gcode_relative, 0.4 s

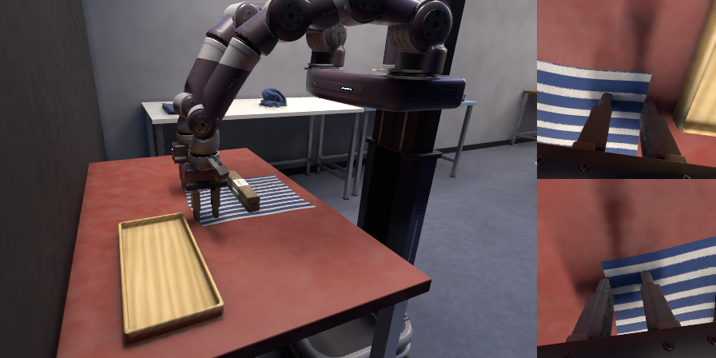R 538 -98 818, 1 0 -100, -100 0 -1, 34. L 540 89 813, 1 -1 -100, 100 0 1, 34. Base. Camera 685 785 1174, -38 -85 -36, -92 40 3

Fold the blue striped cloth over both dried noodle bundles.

T1 G91 G1 X-0.4 Y-1.0 Z-6.2
T2 G91 G1 X-0.4 Y-0.4 Z-2.6 A0.0 B0.0 C0.0 S34.2
